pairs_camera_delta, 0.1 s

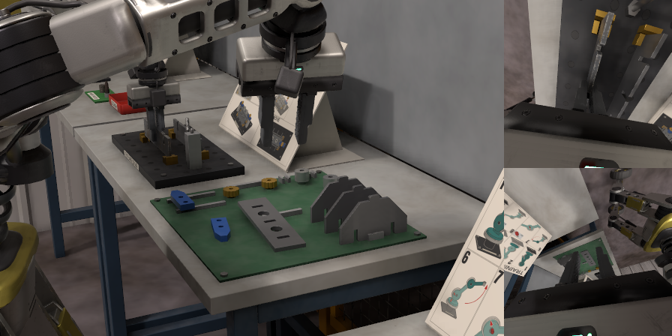R 37 -41 962, -4 75 67, -99 8 -14, 30. L -217 -75 1883, 4 95 32, 92 -15 35, 6. Base. Camera 1395, -4 -95 -32

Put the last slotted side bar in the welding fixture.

R: position x=+0 y=+0 z=+0 | L: position x=+0 y=+4 z=+1 rotation rx=-0.2 ry=+0.0 rz=-0.1 grip=-6 | base forward=+0 left=+0 turn_left=+0.0
